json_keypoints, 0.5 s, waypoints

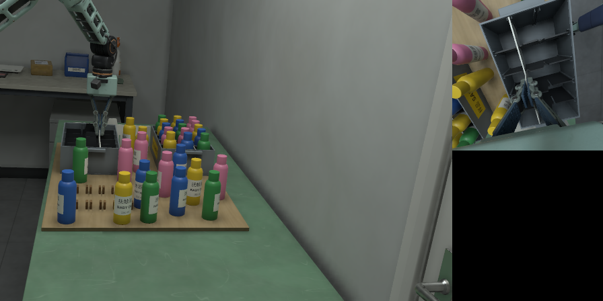R 454 270 121, 0 0 -100, -100 -1 0, 2. Base. Camera 425 -1547 609, 24 93 -28, 97 -22 11
{"arm": {"points": [454.2, 270.7, 241.2, 465.1, 270.5, 121.2, 443.2, 270.2, 121.2]}, "base": [0.0, 0.0, 0.000]}

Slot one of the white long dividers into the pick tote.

{"arm": {"points": [454.1, 270.5, 236.1, 472.6, 270.5, 116.1, 435.7, 269.9, 116.1]}, "base": [0.1, 0.0, 0.000]}
